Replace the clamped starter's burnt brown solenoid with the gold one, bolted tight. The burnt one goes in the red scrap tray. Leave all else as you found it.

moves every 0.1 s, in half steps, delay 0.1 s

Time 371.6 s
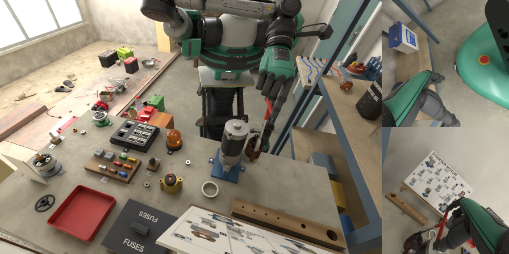C544 R553568343493598482485481403055t514498625i514592626m506545563r490543556l478542551e476522398 L629758462497588547493453588096t515512623i521394624m504394625r487393622l472396602e630625489

R493500500497466500500
R493500500498474501500
hold
hold
hold
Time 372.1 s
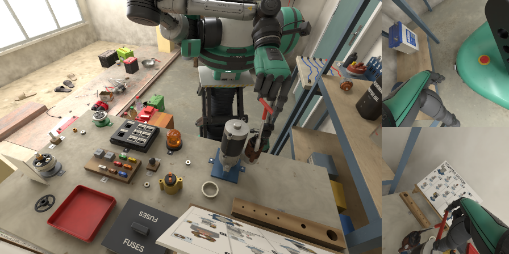C544 R552568343497598481505481402055t514498625i514592626m506545563r490543556l478542551e469524399 L629758462497588547493453588096t515512623i521394624m504394625r487393622l472396602e630625489

R499500498499492498500
R494498499499478498500
R490500497498470501500
R490500497498468501500
R493498498497472500500
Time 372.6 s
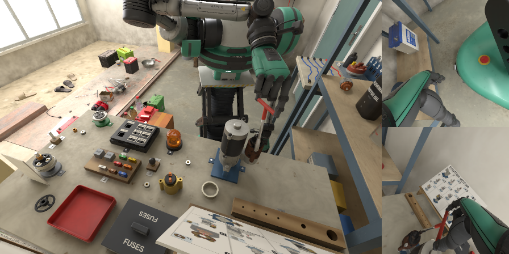C544 R551569343500598480521481404055t514498625i514592626m506545563r490543556l478542551e462528401 L629758462497588547493453588096t515512623i521394624m504394625r487393622l472396602e630625489

R496500498499482498500t502532500
R499500498499488498500
R498498497499490498500
R496500498498488501500
R496500498498488501500
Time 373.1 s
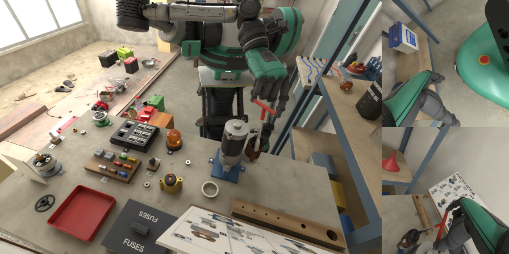C544 R550568343504598481536481409055t514498625i514592626m506545563r490543556l478542551e458531402 L629758462497588547493453588096t515512623i521394624m504394625r487393622l472396602e630625489

R499498498499492498500
hold
R500500500
hold
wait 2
R502500493503500500500
